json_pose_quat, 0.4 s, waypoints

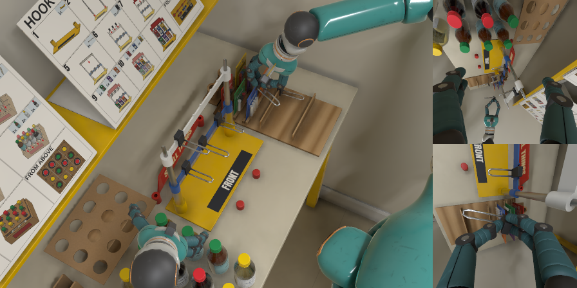R 496 -355 242, 38 0 -93, 93 1 38, 5, tips 0 -11 144, 12 10 145, -12 12 146. L 481 94 303, 36 -54 -76, 93 12 35, 126, tips 0 75 145, 12 -74 147, -12 -74 147. Base. Camera 168 352 1208, 30 -44 -85, -88 -48 -6
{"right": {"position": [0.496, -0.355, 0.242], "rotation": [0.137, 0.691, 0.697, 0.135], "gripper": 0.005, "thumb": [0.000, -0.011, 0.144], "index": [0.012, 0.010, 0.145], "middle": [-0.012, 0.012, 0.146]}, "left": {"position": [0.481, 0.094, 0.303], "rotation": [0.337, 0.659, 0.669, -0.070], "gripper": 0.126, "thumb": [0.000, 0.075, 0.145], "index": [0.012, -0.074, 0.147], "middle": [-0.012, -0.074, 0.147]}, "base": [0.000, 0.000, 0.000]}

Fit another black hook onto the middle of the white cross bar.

{"right": {"position": [0.515, -0.279, 0.306], "rotation": [0.123, 0.697, 0.696, 0.125], "gripper": 0.000, "thumb": [0.000, -0.004, 0.142], "index": [0.012, 0.006, 0.144], "middle": [-0.012, 0.004, 0.143]}}
